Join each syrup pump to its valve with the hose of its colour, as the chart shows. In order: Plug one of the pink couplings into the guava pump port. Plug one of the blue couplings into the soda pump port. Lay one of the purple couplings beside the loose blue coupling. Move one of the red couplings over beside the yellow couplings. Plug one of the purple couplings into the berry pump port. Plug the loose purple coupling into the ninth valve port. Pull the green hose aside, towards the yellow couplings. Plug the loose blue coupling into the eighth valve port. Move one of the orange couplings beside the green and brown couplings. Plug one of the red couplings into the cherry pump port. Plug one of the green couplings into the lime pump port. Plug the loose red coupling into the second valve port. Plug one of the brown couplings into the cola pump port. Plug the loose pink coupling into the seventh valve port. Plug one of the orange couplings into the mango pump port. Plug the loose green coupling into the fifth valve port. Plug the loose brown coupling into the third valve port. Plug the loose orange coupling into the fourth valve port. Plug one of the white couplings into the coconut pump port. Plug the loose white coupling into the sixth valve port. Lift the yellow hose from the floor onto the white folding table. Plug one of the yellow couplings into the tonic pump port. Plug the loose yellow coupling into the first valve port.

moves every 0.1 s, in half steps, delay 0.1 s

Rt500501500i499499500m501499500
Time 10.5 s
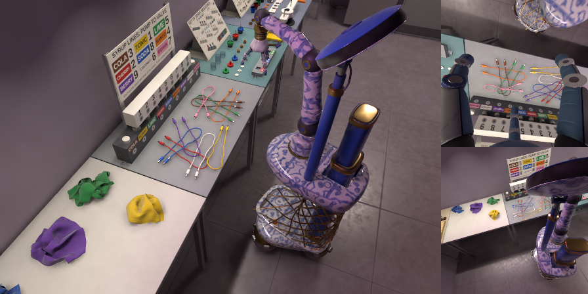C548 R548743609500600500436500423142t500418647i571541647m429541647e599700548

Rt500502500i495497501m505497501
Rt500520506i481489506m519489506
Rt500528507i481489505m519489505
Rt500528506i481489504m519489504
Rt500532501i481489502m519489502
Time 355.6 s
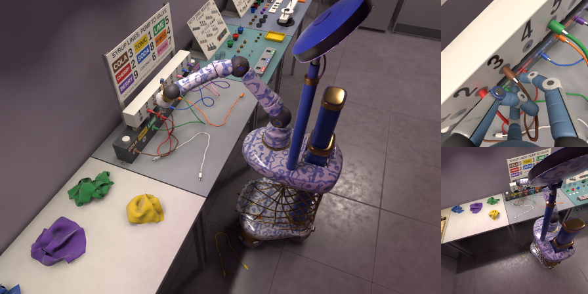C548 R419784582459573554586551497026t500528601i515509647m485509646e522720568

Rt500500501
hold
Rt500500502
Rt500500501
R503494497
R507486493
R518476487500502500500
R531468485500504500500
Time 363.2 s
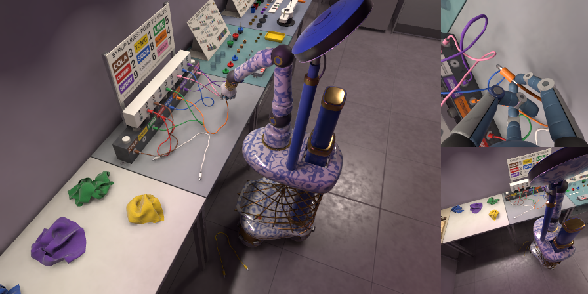C548 R503805618478587544519548415017t500527600i510505646m490503646e569699555

R426468439509452514500
R417466448503454511500
R412466456492456506500
R405462467486458501500
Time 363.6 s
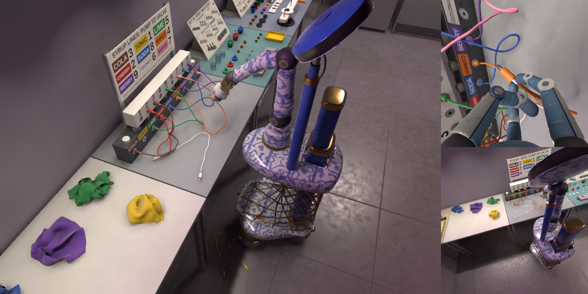C548 R489798608461584538540553425017t500527600i510505646m490503646e572699552

R403456470486460501500
R401452468490462505500
R404452468495466512500
R424466476501474514500
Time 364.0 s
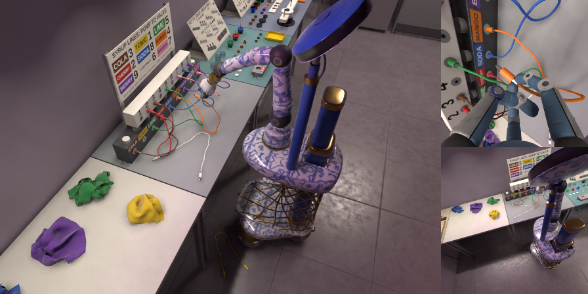C548 R468789601452585519559548435017t500527600i510505646m490503646e566700557

R443482482503482514500e487504520
R454490485505486515500e494504527
R456490489503488517500e497504530
R453490486502486515500e491506536
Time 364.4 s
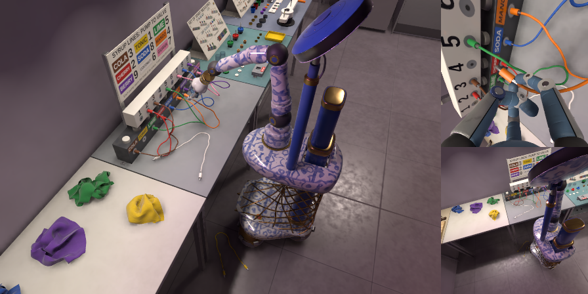C548 R456785597441580515562556445017t500527600i510505646m490503646e562700561

R434496485501482514500e477514560
R420502489499480513500e465524582
R421508494496482504500e455532587
R436508501494486497500e455536578
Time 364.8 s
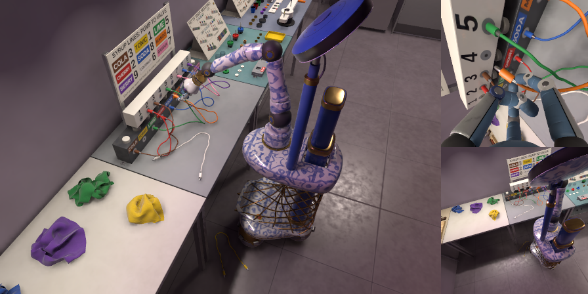C548 R442784594434574507564561453017t500527600i510505646m490503646e558703573

R455506507494490492500
R469504510495494490500
R482502508e480520528
R490500505498500496500e491512519
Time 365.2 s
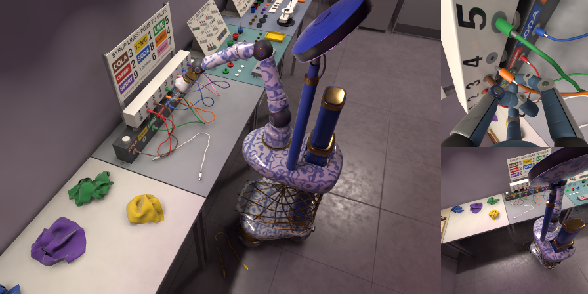C548 R433786595438579500570555456017t500527600i510505646m490503646e549710585

R496500504499500499500
hold
hold
hold
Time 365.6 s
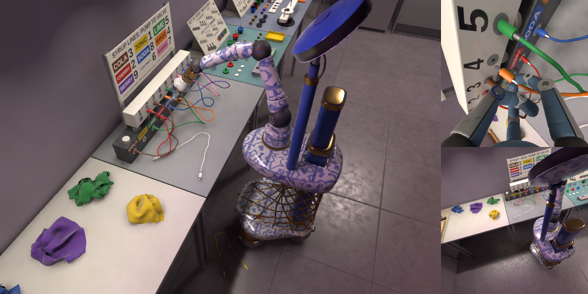C548 R432786596439579500571555455017t500527600i510505646m490503646e548712588

hold
hold
hold
hold
hold
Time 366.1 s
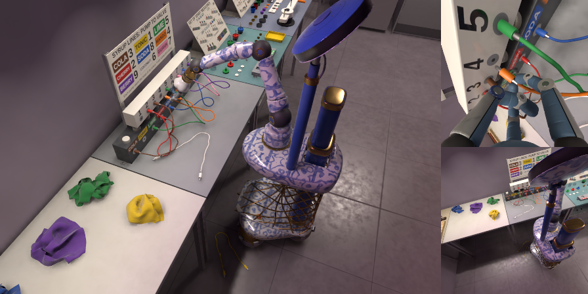C548 R432786596439579500571555455017t500527600i510505646m490503646e548712588

hold
hold
hold
hold
R499498501498502496500
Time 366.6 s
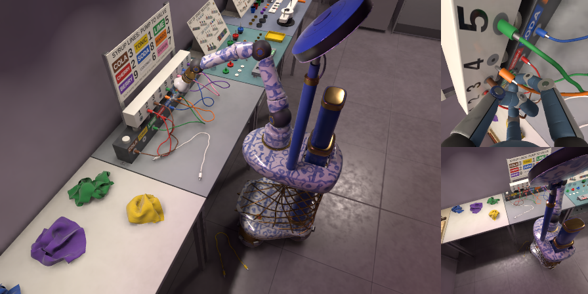C548 R432786596439579500571555455017t500527600i510505646m490503646e548711588

R494498503495502490500
R490498505494502486500
R489500506495504485500
R492500503497504489500
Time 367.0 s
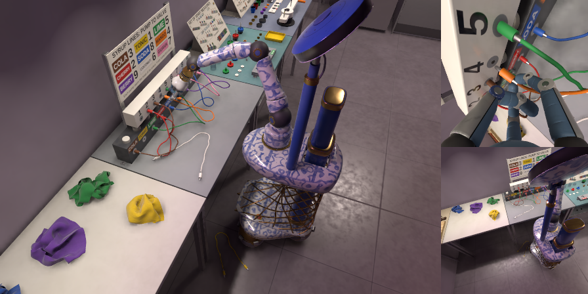C548 R431786597446584498574547452017t500527600i510505646m490503646e544714589

R494498500498502493500
R494498503498500496500
R490500505
R489500506
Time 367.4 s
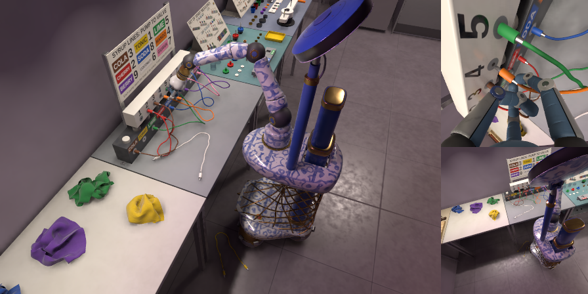C548 R430786597449586497576543451017t500527600i510505646m490503646e541715590

R490498505
R492498503
R494500503
R496500502
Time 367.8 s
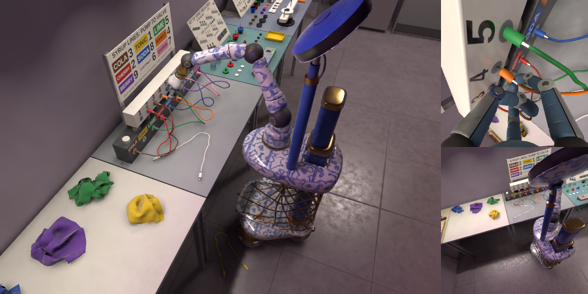C548 R428786598449586497576543451017t500527600i510505646m490503646e539717591

hold
hold
R499498501
hold
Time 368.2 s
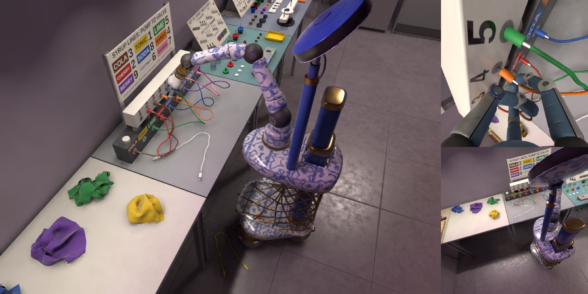C548 R428786598449586497576543451017t500527600i510505646m490504646e539717591

hold
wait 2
R494498503
R490498505
R489498506
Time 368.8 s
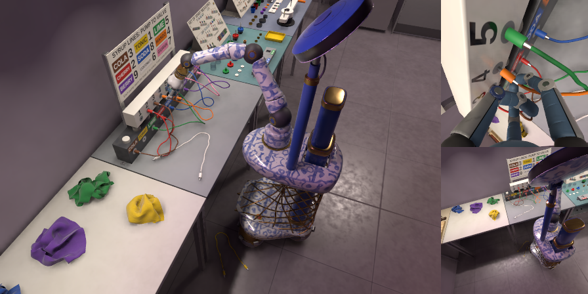C548 R427785598449586497576543451018t500527600i510506646m490505646e539717591

R488498508
R488498508
R485500508
R481498509
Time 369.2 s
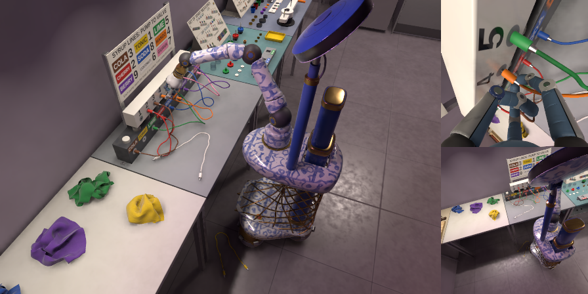C548 R425785599449586497576543451019t500527600i510508646m490507646e537719592

R475498512
R475498512t500500499
R475498512i491491494m509489494
R481498509i490491495m509489494
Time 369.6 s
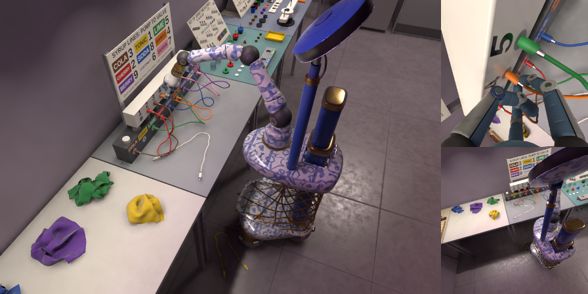C548 R423784600450586497576542451024t500527600i511512647m491513647e534721592

R486496509t500500501
R485496508
R486494506t500501502
R488494508
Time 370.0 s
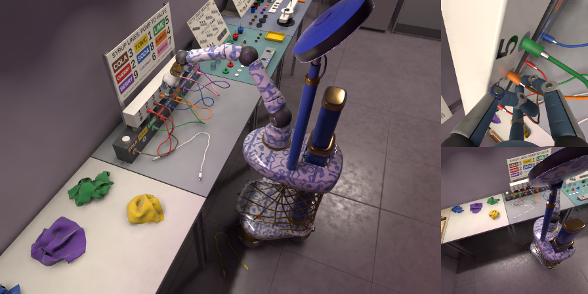C548 R422783601450587496576542451028t500528601i511516648m491516647e533722592

R490496505
R503504500
R515510492
R519512491
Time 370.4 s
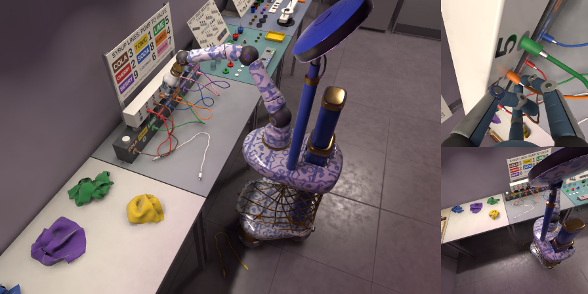C548 R423784600449586497576543451021t500528602i510510647m491509646e535720592

R519508491t500500501i491495495m509494495
R514504494i492501497m508500497
Ri494504498
Rt500500499i495504499m506503498
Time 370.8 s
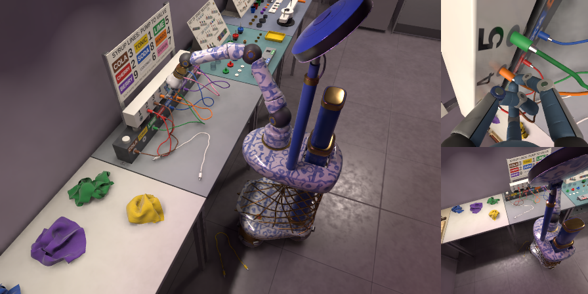C548 R426785599449586497575544451015t500528603i508504645m492503645e538718591

Rt500499498i496504500
hold
Ri508504499m492504499
hold
Rt500501501i508504499m491503499
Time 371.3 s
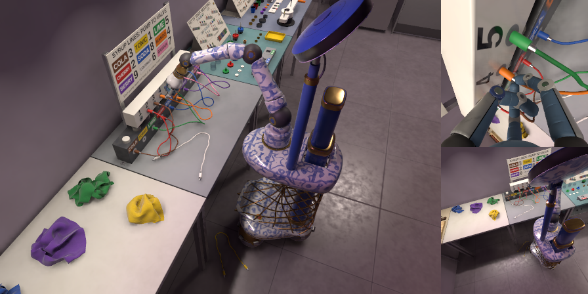C548 R426785599449586497576543451021t500528601i512507644m488506644e538718591

Ri506504500m493503501
Rt500501502i502501502m498502502
Rt500500501i500500502m501501503
Ri498499502
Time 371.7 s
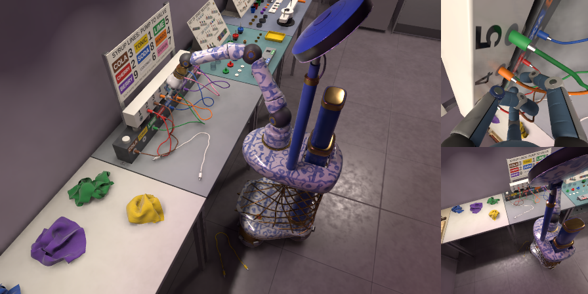C548 R426785599449586497576543451029t500529602i517509646m483509646e538718591

hold
hold
hold
R503494500
R508486500
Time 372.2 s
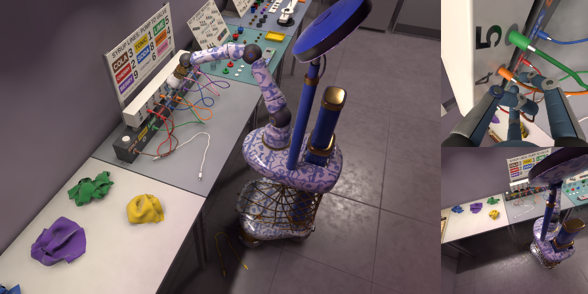C548 R426785599449586497576543451026t500528603i515509647m485509647e538718591

R520474496500502500500
R531466493500504500500
R540464483501512499500
R544468476501524496500
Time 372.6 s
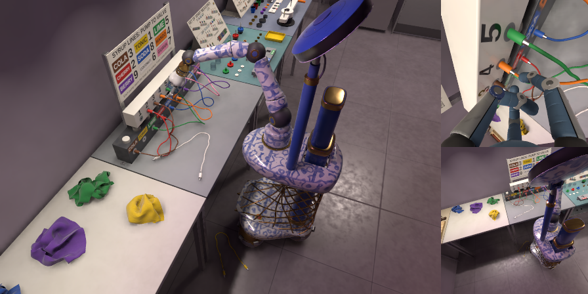C548 R431780598449586498574544449026t500528602i515509647m485509647e542715589

R547476464503538491500
R545488457502550489500
R539502452502564486500
R535512448501576484500
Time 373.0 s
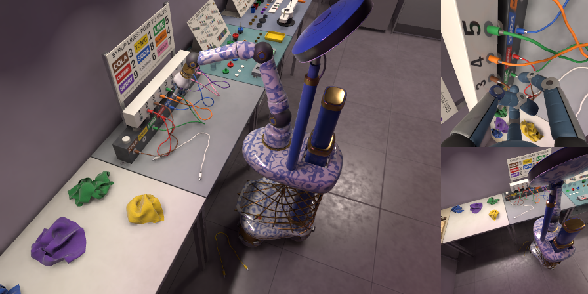C548 R441776589458589517554540426026t500528603i515509647m485509647e548706572

R531516447499582483500
R531518447498584482500
R531520447495586482500
R529522448492584485500
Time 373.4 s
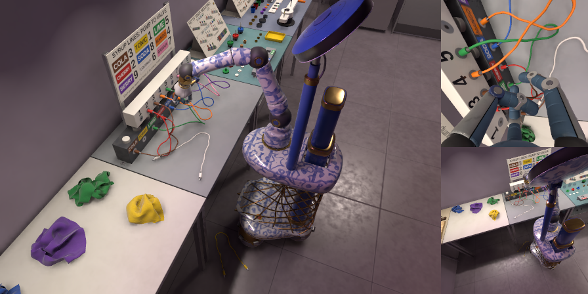C548 R449780578484593532506533406026t500528602i515509646m485509647e539708565

R531524449491582486500
R529528451490578488500
R525538458490568490500
R520550467490556493500
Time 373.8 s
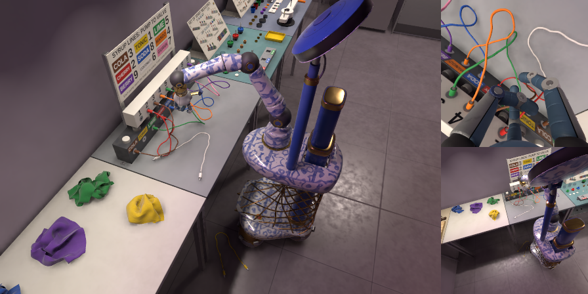C548 R455785569506596528462529412026t500528603i515509646m485509647e532711563

R516562477491540495500
R511572485494526497500
R505580491496514499500
R503582497
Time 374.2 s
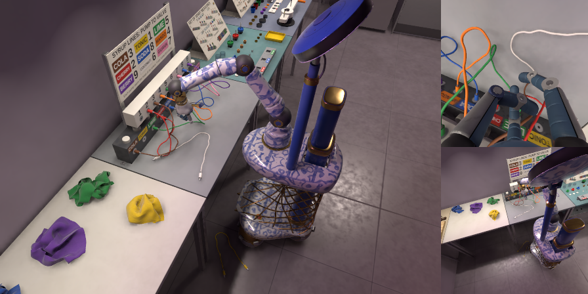C548 R458798564515597521441526423026t500528602i515509646m485509647e526715563

R501580501
R503574503
R504566504
R504556504
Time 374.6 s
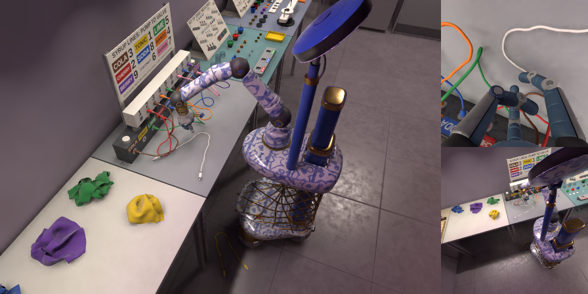C548 R459815564516597520441526424026t500528602i515509647m485509647e521719564

R504544504
R504532504
R503522503
R500512503
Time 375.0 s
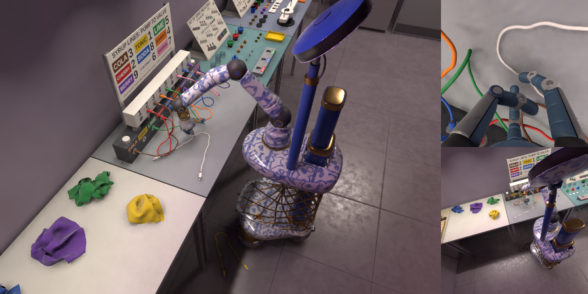C548 R459824565516597520441526424026t500528603i515509647m485509647e518722565

R501506501
hold
hold
hold
R502502504500502500500
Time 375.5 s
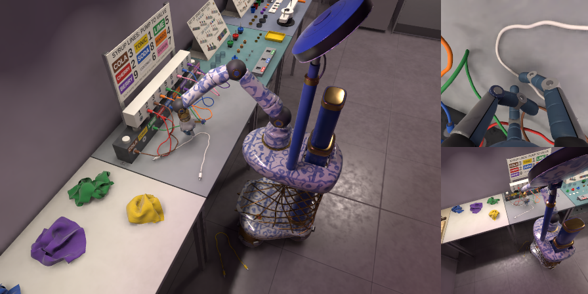C548 R460825566516597520441525424026t500528602i515509646m485509647e518722565

R506506508500504500500
R512512511501506499500
R513516512501508499500
R510518512500508500500
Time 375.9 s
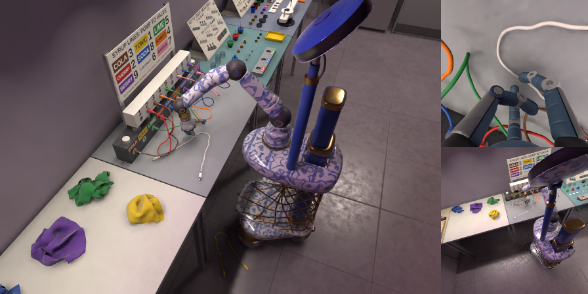C548 R461827567517597520438526426026t500528603i515509647m485509647e518722566

R509518511
R506518505500502500500
R501516501
R500512500
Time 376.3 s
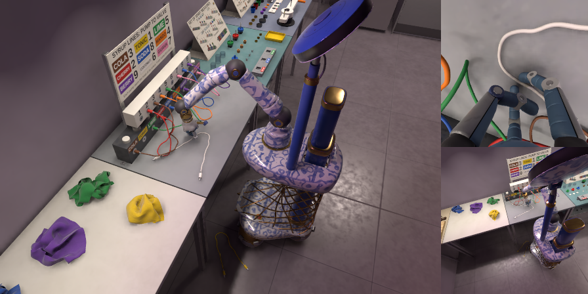C548 R463831569517597519436526428026t500528602i515509646m485509647e517723567

R500512500e496506507
Ri500503501m500503501
Ri501505503m500505503
Ri501508504m499508504
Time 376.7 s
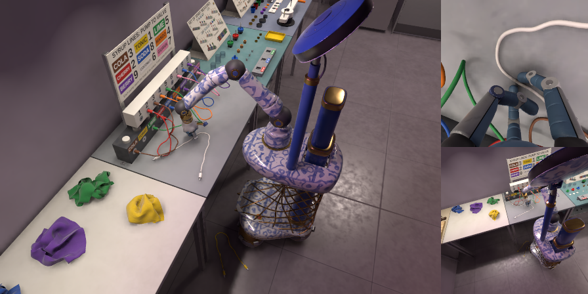C548 R462831569517597519436526428024t500528602i515506645m485506645e517723568

Ri502510504m499509504
Ri490500500m510500500
Ri483495492m517495492
Ri484495492m515495492
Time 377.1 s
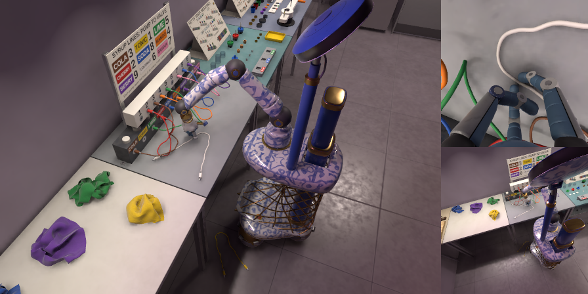C548 R462831569517597519436526428023t500528603i514507647m487507647e517723568

Ri493498496m507498496
Ri494500498
Ri495500498m506499498
Rt500500498m505499498
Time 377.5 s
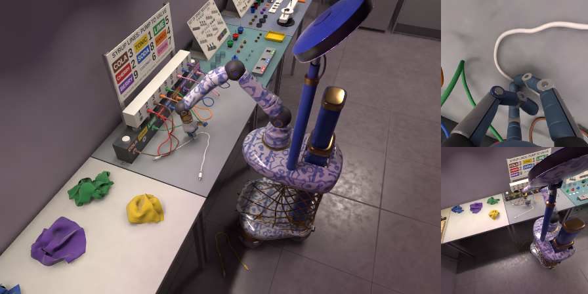C548 R462832569517597519436526428014t500528603i507503644m493503644e517724568

hold
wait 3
R504500501
R507496504
R510488504500496500500t500500502i493499497m507498497
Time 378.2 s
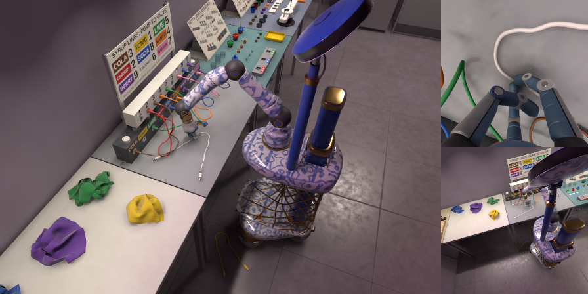C548 R463832569517597519436526428014t500528601i508503644m492503644e517724568

R514480502500494500500m508498496
R520476502500494500500
R526476502500492500500t500500498m508498496
R534480499500488500500
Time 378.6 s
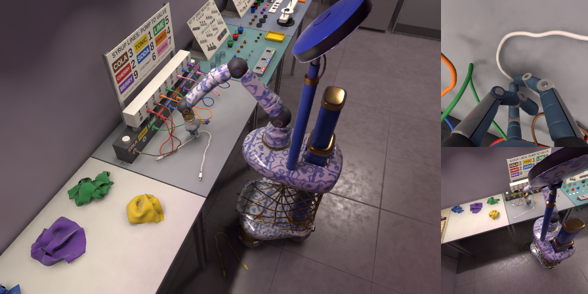C548 R465828570516597520438526426014t500528603i508503644m492503644e521720568

R541486497501486499500
R549492497501484499500
R554496495499484499500
R555498494499482499500t500500501
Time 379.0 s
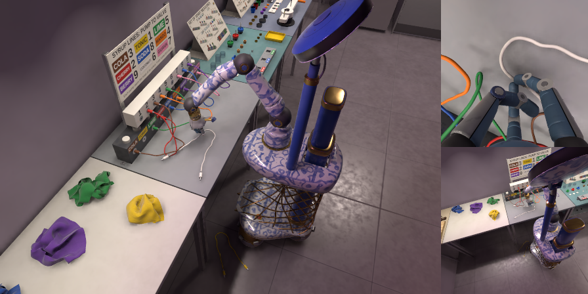C548 R474825569514596522446526420014t500528600i508503644m492503644e528714566

R554498495501482499500t500500502
R552498500501484499500
R548498507499486499500
R542500520499488499500
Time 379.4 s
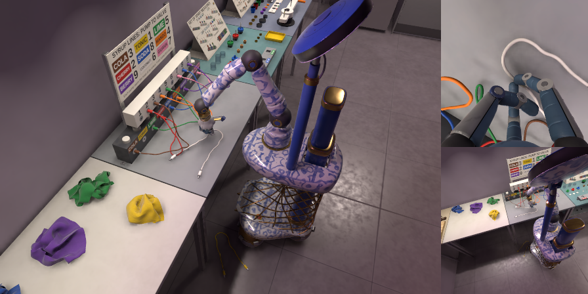C548 R485825568511596524456527414014t500528602i508503644m492503645e536709564

R535500530499492499500t500500499
R530498539500494500500t500500498
R527498547501496499500
R527498550501496499500
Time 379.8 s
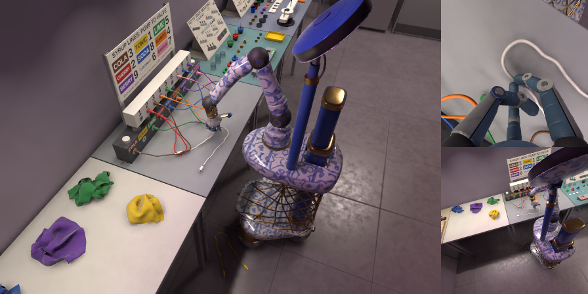C548 R493825574510597524462526411014t500528601i508503644m492503645e543706564

R524500550500496500500
R524500550500496500500t500500501
R524500550500496500500t500500502
R521498545501496499500
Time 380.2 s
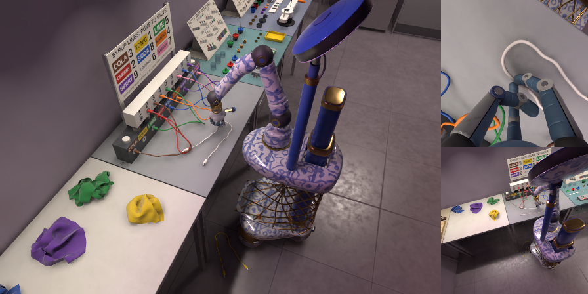C548 R499825586509597524465526410014t500528601i508503644m492503645e548704566

R518498539
R514500526500498500500
R509500517t500500499
R505498510t500500498
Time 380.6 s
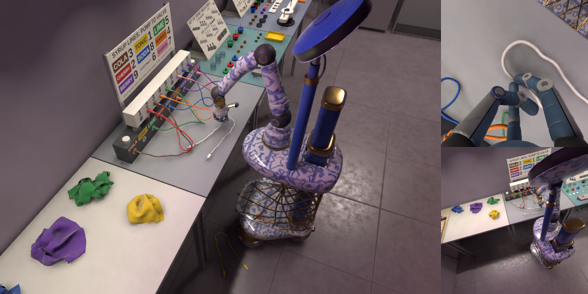C548 R502825593509597524467526409014t500528602i508503644m492503645e550704567

hold
R500500500
hold
Rt500500501
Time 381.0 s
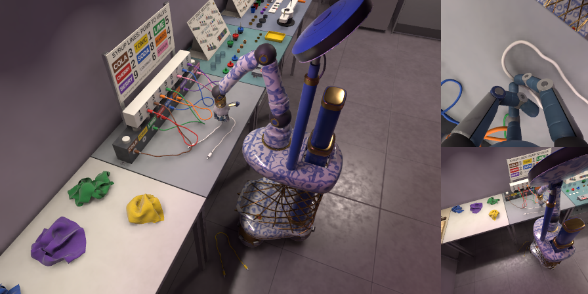C548 R503825594509597524467526409014t500528600i508503644m492503645e551704567

Rt500500502
hold
hold
hold
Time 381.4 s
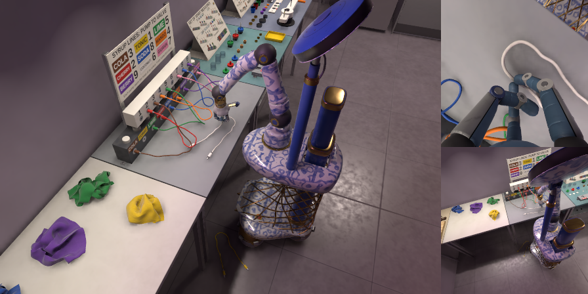C548 R503825594509597524467526409014t500528602i508503644m492503645e550704567

Rt500500499
Rt500500498
hold
hold
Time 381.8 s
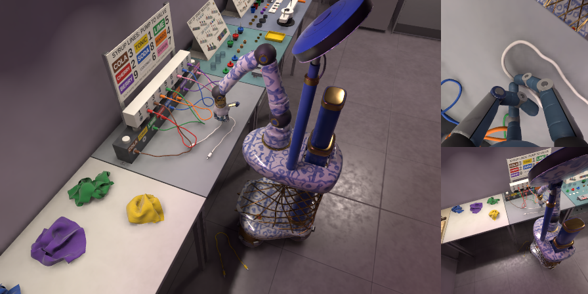C548 R503825594509597524467526409014t500528601i508503644m492503645e550704567

R501500501
R505500510t500500501
R508500521500498500500t500500502
R515500536
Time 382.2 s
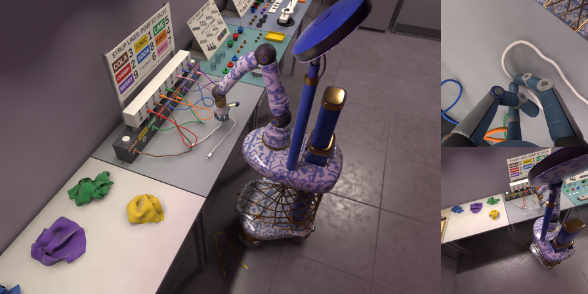C548 R503825595509597524467526409014t500528601i508503644m492503645e551704568

R522500550500496500500
R526500566
R530500574500496500500t500500499
R533500579501496499500t500500498
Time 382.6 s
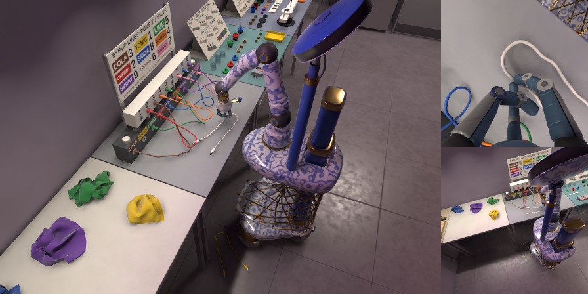C548 R507825604508597524469526408014t500528602i508503644m492503644e553704570

R533500579503494500500
R531502575
R529504571500496500500
R525508564500496500500t500500501
